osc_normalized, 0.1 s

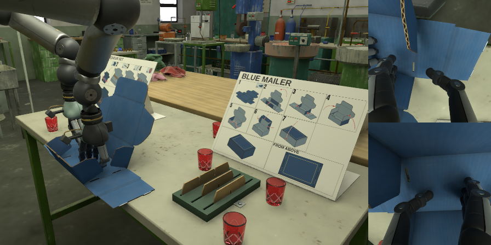R 463 -69 798, 5 -1 -100, 1 100 -1, 59, tips 0 -1 140, 23 77 146, 0 75 146, -23 76 146. L 490 133 819, 0 0 -100, -1 100 0, 59, tips 0 1 141, 23 -76 146, 0 -76 145, -23 -80 144. Base. Camera 99 -822 1220, 65 68 -33, 72 -69 -1

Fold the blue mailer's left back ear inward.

[0.000, 0.000, 0.000, 0.000, 0.000, 0.000, 0.12, 0.000, 0.000, 0.000, 0.000, 0.000, 0.000, 0.000, 0.000, 0.000, 0.000, 0.000, 0.000, -0.057, 0.012, 0.090, -0.004, 0.003, -0.007, 0.06, 0.000, 0.000, 0.000, 0.000, 0.000, 0.000, 0.000, 0.000, 0.000, 0.000, 0.000, 0.000, 0.000, 0.000, 0.000]
